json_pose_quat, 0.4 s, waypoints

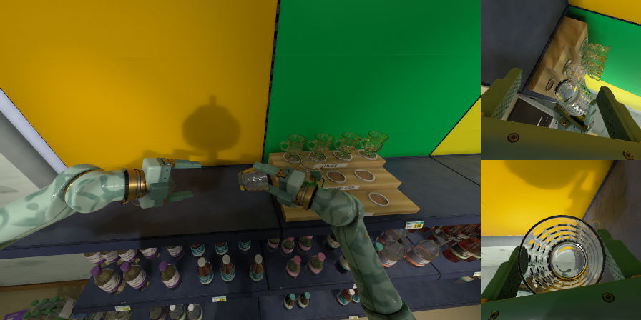R 446 -86 176, 66 75 -9, 13 -23 -97, 79. L 431 110 185, 50 -75 -44, 27 -34 90, 86. Base. Camera 99 -6 499, 80 -5 -60, -6 -100 0
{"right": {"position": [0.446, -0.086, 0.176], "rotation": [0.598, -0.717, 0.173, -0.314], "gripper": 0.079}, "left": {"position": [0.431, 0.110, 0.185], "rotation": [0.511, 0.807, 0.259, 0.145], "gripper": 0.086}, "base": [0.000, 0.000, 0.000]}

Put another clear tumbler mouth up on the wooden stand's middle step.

{"right": {"position": [0.452, -0.193, 0.174], "rotation": [0.437, -0.830, 0.068, -0.340], "gripper": 0.069}, "left": {"position": [0.466, 0.168, 0.159], "rotation": [0.399, 0.878, 0.113, 0.241]}}
